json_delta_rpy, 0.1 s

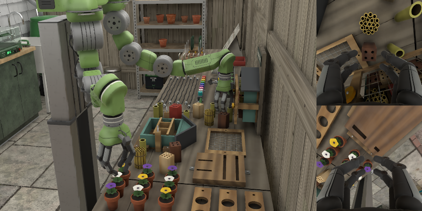R 292 -573 208, 1 1 -100, -71 -70 -1, 20, tips 19 -18 147, 18 18 147, -18 18 146, -18 -18 147. L 609 233 116, 1 0 -100, 42 91 0, 54, tips 18 35 146, 18 -35 147, -18 -35 146, -18 35 147. Base. Camera 609 -1493 771, -18 92 -35, 98 18 -3

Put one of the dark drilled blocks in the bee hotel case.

{"left": {"position": {"x": 0.0, "y": -0.6, "z": -3.4}, "grip": 0.46}}
